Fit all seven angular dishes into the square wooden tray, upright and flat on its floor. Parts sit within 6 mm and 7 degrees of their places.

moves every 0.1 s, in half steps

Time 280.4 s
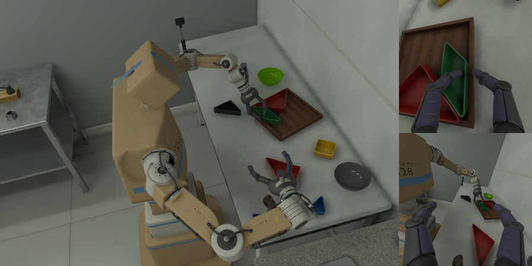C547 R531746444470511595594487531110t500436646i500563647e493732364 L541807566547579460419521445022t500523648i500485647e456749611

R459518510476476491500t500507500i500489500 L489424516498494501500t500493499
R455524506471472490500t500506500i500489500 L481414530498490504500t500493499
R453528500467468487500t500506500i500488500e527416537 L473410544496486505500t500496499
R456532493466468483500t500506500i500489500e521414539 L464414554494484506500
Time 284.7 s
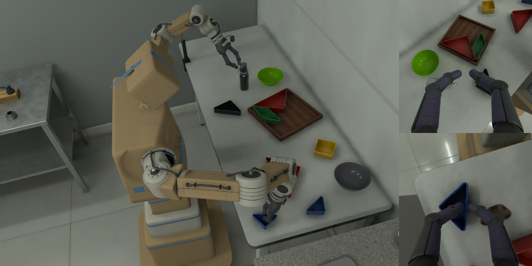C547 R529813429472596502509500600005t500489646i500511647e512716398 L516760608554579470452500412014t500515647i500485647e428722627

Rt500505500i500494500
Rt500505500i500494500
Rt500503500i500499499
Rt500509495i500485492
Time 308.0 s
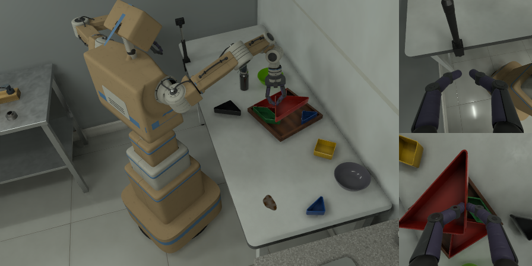C547 R558785560504596471401506509000t500494645i500507646e514705546 L406791700561579505508500400014t500515647i500485647e313726674

R530506512500448496500
R532506511500446496500
R531506509502448496500e509506488
R531506509503448498500e512508481
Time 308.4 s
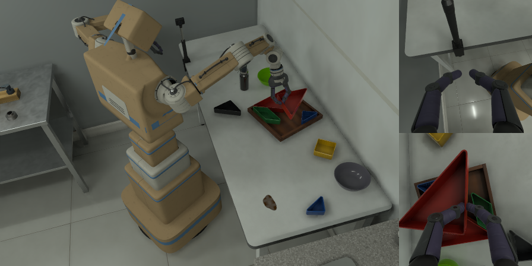C547 R565787563516596475405508470000t500494645i500507646e515705545 L406791700561579505508500400014t500515647i500485647e313726674

R531508509502448496500e513512483
R532508511502446496500e513514483
R532510511501448497500e512516481
R532512511503448498500e514520480
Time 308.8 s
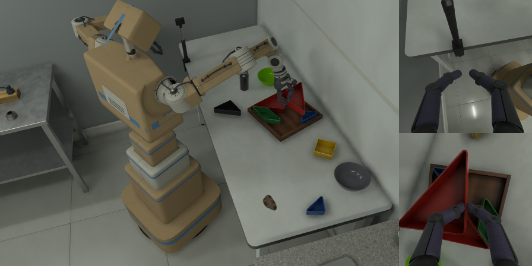C547 R572789566524596484421510439000t500494645i500507646e518707541 L406791700561579505508500400014t500515647i500485647e313725674

R532514511503448498500e514524477
R531516509503448498500e511526484
R531520509503450498500e511528487
R528524509503454498500e510532489
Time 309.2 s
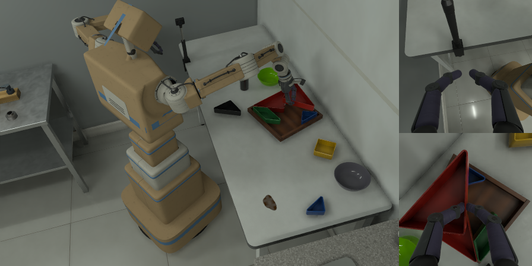C547 R580794570529596497455511412000t500494645i500507646e520713536 L406791700561579505508500400014t500515647i500485647e313725674

R523524507502462499500e506530499
R516522504502472499500e504532502 Le505502504
R508508502502484499500
hold
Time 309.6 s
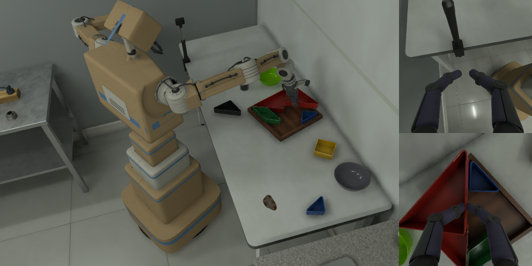C547 R584799571530595504475512404000t500494645i500507646e521718536 L406791700562579505508500400014t500515647i500485647e313725674

hold
hold
R498496497502500499500
hold
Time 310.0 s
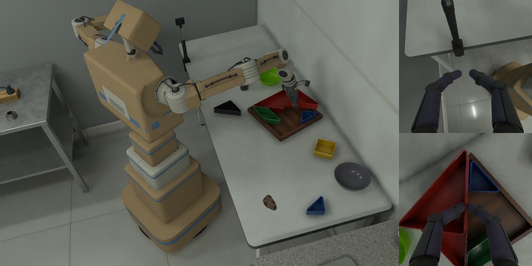C547 R584799571530595505475512404000t500494645i500507646e521718535 L406791700561579505508500400014t500515647i500485647e313726674

R499500498503500498500
R499508498506502499500
R500516496506502499500
R500524496
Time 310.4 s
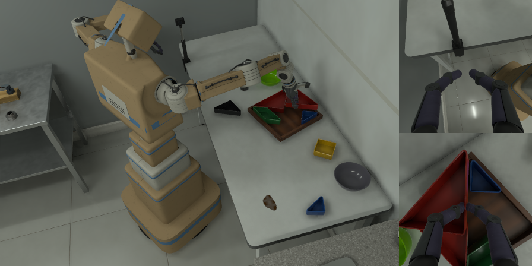C547 R585801571531595507475515405000t500494645i500507646e522719533 L406791700561579505508500400014t500515647i500485647e313726674

R496530498
R496532498
R499528498
R499522498
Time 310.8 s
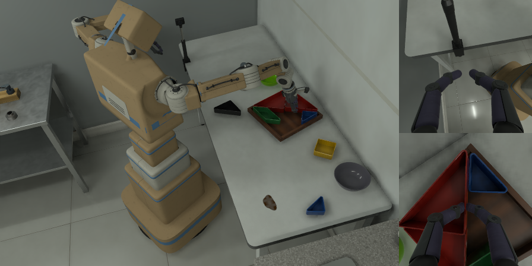C547 R585809571531595507475515405000t500494645i500507646e522724534 L406791700561579505508500400014t500515647i500485647e313726674

R496512498
R498504497
hold
hold
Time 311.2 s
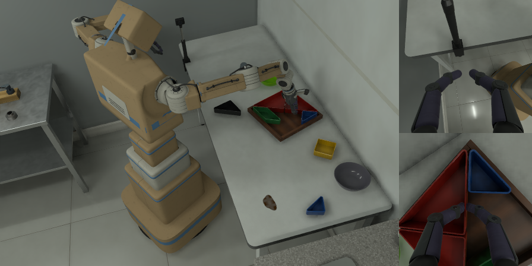C547 R585811571531595507475516405000t500494645i500507646e522725534 L406791700561579505508500400014t500515647i500485647e313726674

hold
hold
R495496496
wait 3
R498498497t500513493i500480490
Rt500499500i500499500
Rt500498500i500502500
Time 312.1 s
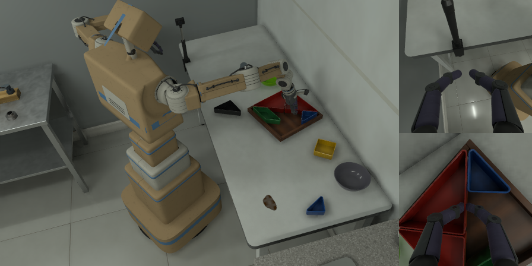C547 R585811571531595507475516405000t500492646i500507646e522725533 L406791700561579505508500400014t500515647i500485647e313726674

Rt500497500i500504500
Rt500495500i500506500
Rt500494500i500507500
Rt500496500i500504500
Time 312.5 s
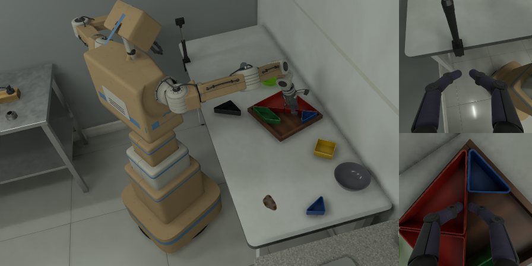C547 R585811571531595508475516405008t500487646i500512646e522725533 L406791700561579505508500400014t500515647i500485647e313726674

hold
hold
hold
R496480498
R495462496
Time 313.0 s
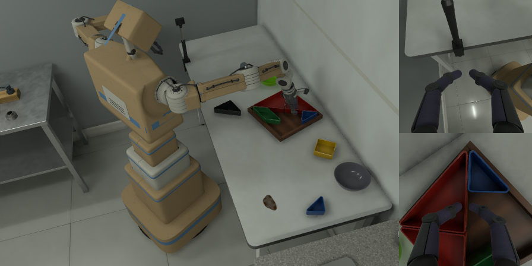C547 R584810571531595508475516405013t500485646i500514646e522724533 L406791700561579505508500400014t500515647i500485647e313726674

R494444494
R489434493
R474422488
R463420480
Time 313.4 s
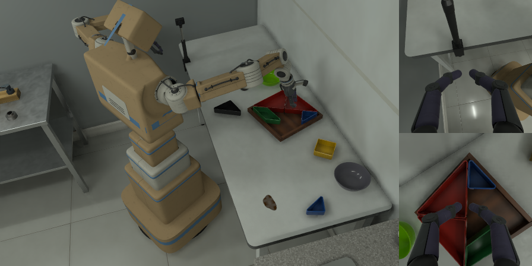C547 R581794569532595508475516405013t500485646i500514646e523714527 L406791700561579505508500400014t500515647i500485647e313726674

R452428475
R447444473
R448464475
R457482479
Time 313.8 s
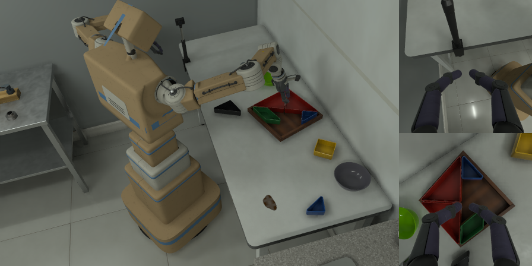C547 R571784565532594508475517405013t500485646i500514646e523706514 L406791700562579505508500400014t500515647i500485647e313726674

R476494487
hold
hold
hold
